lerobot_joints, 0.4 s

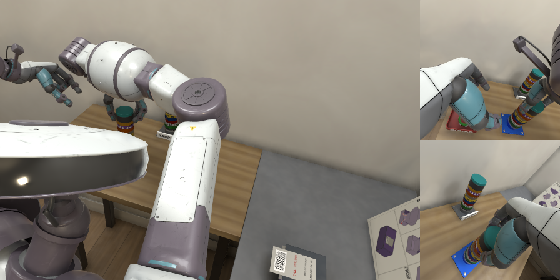R joints 143 -20 -96 71 81 -109 131, 655 362 173, 2 2 -100, 71 -70 0, 49, tips 20 21 153, 30 90 155, 5 90 154. L joints -23 68 79 126 88 -58 65, 567 508 231, 36 -61 -71, -84 -54 4, 44, tips 22 -14 153, 21 -102 155, 8 -54 92. Torso joints 292. Camera 16 -301 792, 71 36 -61, 53 -84 12
{"right_j1.pos": 142.7, "right_j2.pos": -19.9, "right_j3.pos": -95.6, "right_j4.pos": 71.3, "right_j5.pos": 80.8, "right_j6.pos": -109.3, "right_j7.pos": 131.1, "right_grip.pos": 41, "right_thumb_x.pos": 20.2, "right_thumb_y.pos": 20.8, "right_thumb_z.pos": 153.1, "right_index_x.pos": 30.2, "right_index_y.pos": 89.8, "right_index_z.pos": 154.6, "right_middle_x.pos": 5.2, "right_middle_y.pos": 90.3, "right_middle_z.pos": 154.1, "left_j1.pos": -23.2, "left_j2.pos": 68.3, "left_j3.pos": 78.9, "left_j4.pos": 126.0, "left_j5.pos": 87.7, "left_j6.pos": -57.7, "left_j7.pos": 65.4, "left_grip.pos": 37, "left_thumb_x.pos": 21.9, "left_thumb_y.pos": -14.2, "left_thumb_z.pos": 153.2, "left_index_x.pos": 21.2, "left_index_y.pos": -102.2, "left_index_z.pos": 154.9, "left_middle_x.pos": 8.4, "left_middle_y.pos": -54.1, "left_middle_z.pos": 92.4, "t1.pos": 291.9}

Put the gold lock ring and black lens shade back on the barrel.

{"right_j1.pos": 142.5, "right_j2.pos": -20.3, "right_j3.pos": -95.7, "right_j4.pos": 70.7, "right_j5.pos": 80.6, "right_j6.pos": -109.9, "right_j7.pos": 130.8, "right_grip.pos": 44, "right_thumb_x.pos": 21.1, "right_thumb_y.pos": 19.0, "right_thumb_z.pos": 153.2, "right_index_x.pos": 30.1, "right_index_y.pos": 91.4, "right_index_z.pos": 154.7, "right_middle_x.pos": 5.7, "right_middle_y.pos": 91.0, "right_middle_z.pos": 154.2, "left_j1.pos": -23.1, "left_j2.pos": 68.2, "left_j3.pos": 78.9, "left_j4.pos": 125.9, "left_j5.pos": 87.7, "left_j6.pos": -57.6, "left_j7.pos": 65.4, "left_grip.pos": 37, "left_thumb_x.pos": 21.4, "left_thumb_y.pos": -14.3, "left_thumb_z.pos": 153.2, "left_index_x.pos": 21.2, "left_index_y.pos": -102.0, "left_index_z.pos": 154.9, "left_middle_x.pos": 8.4, "left_middle_y.pos": -54.5, "left_middle_z.pos": 92.1, "t1.pos": 291.9}
